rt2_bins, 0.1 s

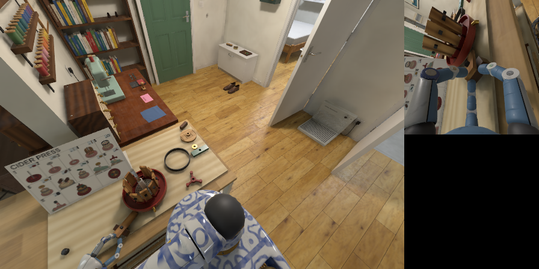R 292 374 62, 53 -76 -37, -22 30 -93, 25, tips 0 -17 137, 20 11 144, -19 11 143. Base. Camera 5 108 854, 55 -36 -75, -55 -83 0

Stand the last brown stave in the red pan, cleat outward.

0 128 128 128 128 128 128 194 128 124 133 129 129 129 126 129 130 128 128 128
